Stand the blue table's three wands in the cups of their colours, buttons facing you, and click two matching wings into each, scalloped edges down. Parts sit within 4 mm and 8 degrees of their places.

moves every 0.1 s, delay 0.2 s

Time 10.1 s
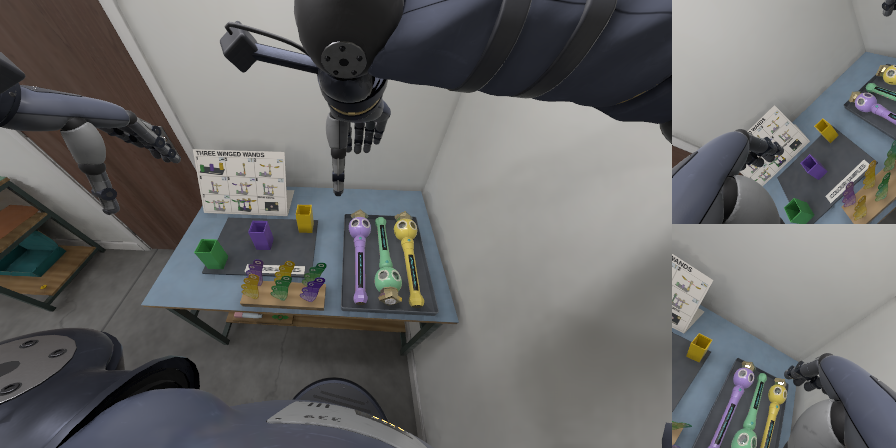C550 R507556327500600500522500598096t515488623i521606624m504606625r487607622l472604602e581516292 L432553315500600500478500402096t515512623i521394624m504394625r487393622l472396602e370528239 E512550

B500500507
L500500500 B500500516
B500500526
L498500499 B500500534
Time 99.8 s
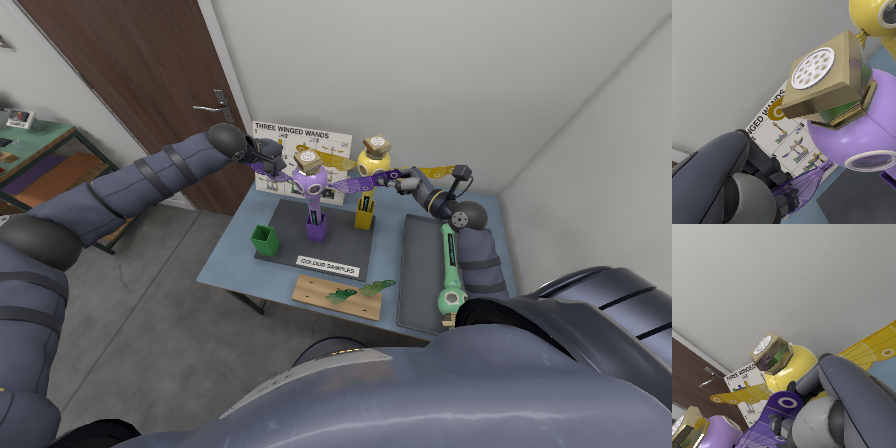C557 R533609354407524528531511594000t514541624i523549625m504552624r490543556l478542551e584628244 L458618371491599512462507408000t515460624i521450626m504451625r488453622l473451609e397570284 E484557

R497500501 L503500500500500500500
R497500500 L503500499
R497499500 L503499499
R498497500 L502498499
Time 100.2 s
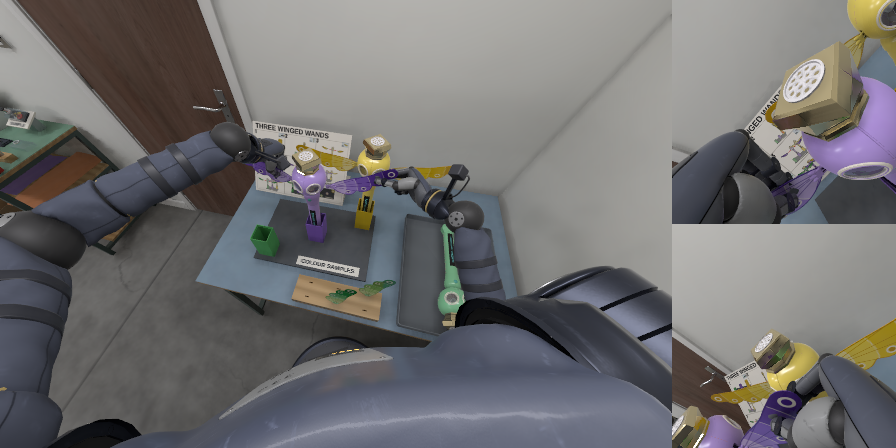C557 R532609354407524528531511594000t514541624i523549625m504552624r490543556l478542551e583628245 L460618370490599511463507407000t515460624i521450626m504451625r488453622l473451609e398570285 E484557

R499497500 L502497500
R499498500500500501500 L501498500500500499500
R500506500501500506500 L500501500499500495500e497499498
R502516499503500511500 L499505500498500489500
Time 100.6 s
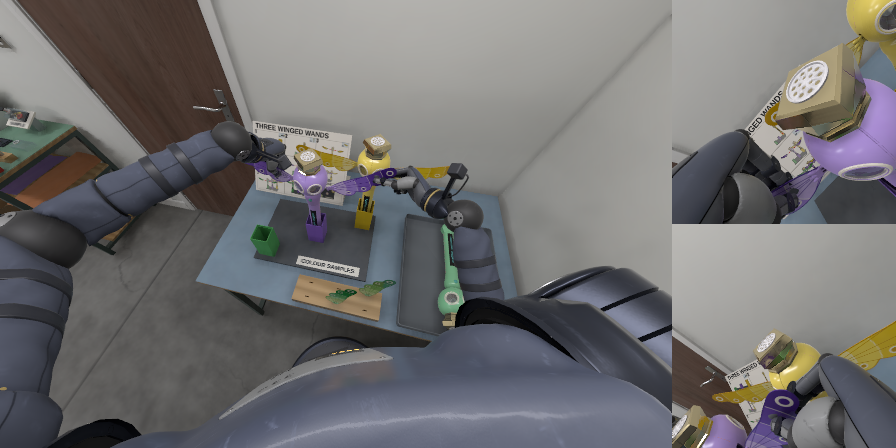C557 R531608354407524528531511594000t514541624i523549625m504552624r490543556l478542551e582628245 L461618370490599511463507407000t515460624i521450626m504451625r488453622l473451609e399570285 E484557

R502524498504500515500i493478488m501488494 L498508500497500485500
R502527499504500517500e500498485 L498510500496500483500
R501519500502501512500e497500492 L500506500498500488500
R500508500e497500497 L500502500
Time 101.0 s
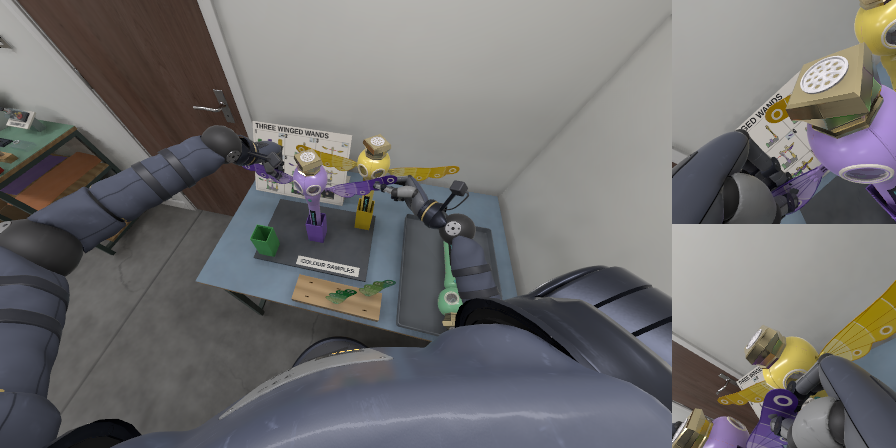C557 R532615354404507528529512595000t515541624i524549625m508552624r490543556l478542551e583628240 L460621370507599507464509407000t515460624i521450626m504451625r488453622l473451609e397572283 E484557

R499501500
hold
hold
R501499499
